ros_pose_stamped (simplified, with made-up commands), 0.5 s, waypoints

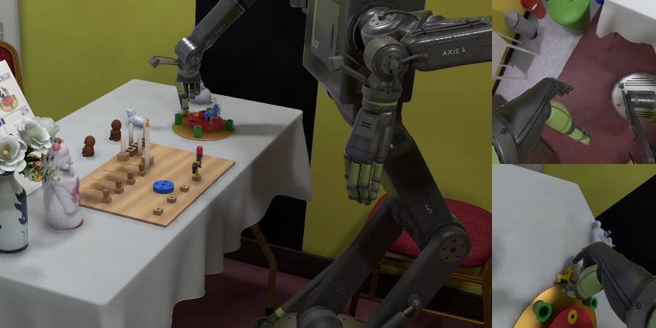R 295 -620 765, -7 11 -99, -7 -99 -10, 33, tips 15 14 124, 15 80 125, 6 43 74, -10 40 66, -21 39 59. L 141 429 1030, -47 -32 -83, -68 -47 56, 96, tips 15 12 123, 21 -106 124, 4 -106 125, -13 -107 122, -28 -104 102. Base. Camera 721 1685 1635, -24 -88 -41, -97 24 6
right_pose: {position: {x: 0.2947, y: -0.6203, z: 0.7654}, orientation: {x: -0.997, y: 0.031, z: 0.039, w: 0.053}}
right_gripper: {position: 0.0328}
right_thumb: {thumb_x: 0.0153, thumb_y: 0.0137, thumb_z: 0.1242}
right_index: {index_x: 0.0151, index_y: 0.0799, index_z: 0.1255}
right_middle: {middle_x: 0.0061, middle_y: 0.0432, middle_z: 0.0743}
right_ring: {ring_x: -0.0097, ring_y: 0.0404, ring_z: 0.0661}
right_little: {little_x: -0.0215, little_y: 0.0390, little_z: 0.0594}
left_pose: {position: {x: 0.1405, y: 0.4292, z: 1.0297}, orientation: {x: 0.847, y: -0.443, z: -0.138, w: 0.261}}
left_gripper: {position: 0.0960}
left_thumb: {thumb_x: 0.0151, thumb_y: 0.0120, thumb_z: 0.1231}
left_index: {index_x: 0.0211, index_y: -0.1057, index_z: 0.1242}
left_middle: {middle_x: 0.0040, middle_y: -0.1062, middle_z: 0.1253}
left_ring: {ring_x: -0.0125, ring_y: -0.1069, ring_z: 0.1215}
left_little: {little_x: -0.0281, little_y: -0.1044, little_z: 0.1022}
base: {forward: 0.0000, left: 0.0000, turn_left: 0.000}

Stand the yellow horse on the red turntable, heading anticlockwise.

right_pose: {position: {x: 0.2938, y: -0.6211, z: 0.7587}, orientation: {x: -0.997, y: 0.031, z: 0.039, w: 0.053}}
right_thumb: {thumb_x: 0.0154, thumb_y: 0.0137, thumb_z: 0.1242}
right_index: {index_x: 0.0151, index_y: 0.0800, index_z: 0.1255}
right_middle: {middle_x: 0.0060, middle_y: 0.0432, middle_z: 0.0744}
right_ring: {ring_x: -0.0098, ring_y: 0.0404, ring_z: 0.0653}
right_little: {little_x: -0.0213, little_y: 0.0390, little_z: 0.0595}
left_pose: {position: {x: 0.1404, y: 0.4296, z: 1.0296}, orientation: {x: 0.847, y: -0.443, z: -0.138, w: 0.261}}
base: {forward: 0.0000, left: 0.0001, turn_left: 0.000}
